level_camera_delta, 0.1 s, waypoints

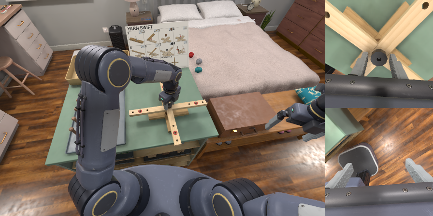R 443 441 207, 0 100 0, 93 0 -37, 110. L 36 596 439, 0 100 0, 70 0 71, 44. Base. Camera 693, 0 82 58, 100 0 0

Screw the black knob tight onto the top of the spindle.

R500500500500498500500 L500500500500396500500 B500499500
